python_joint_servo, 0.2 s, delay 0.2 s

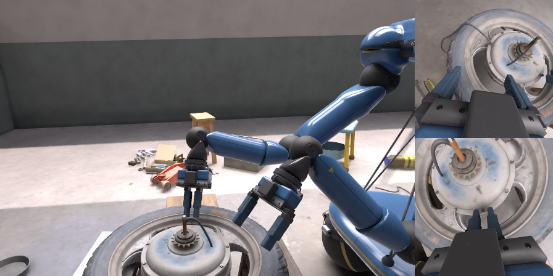R joints -5 47 61 30 -95 -59, 715 -53 354, 14 51 -85, 94 -34 -4, 18. L joints -23 17 118 -32 -101 32, 581 124 404, 63 29 -72, 42 -91 0, 94. Torso joints 37. Camera 721 665 785, -8 -96 -28, -100 9 -3
right.servo_j([-0.082, 0.824, 1.060, 0.519, -1.657, -1.029])
right.gripper.move(0.018)
left.servo_j([-0.409, 0.298, 2.063, -0.551, -1.755, 0.564])
left.gripper.move(0.094)
torso.move(0.037)

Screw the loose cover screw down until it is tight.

right.servo_j([-0.124, 0.831, 1.104, 0.319, -1.696, -0.554])
right.gripper.move(0.000)
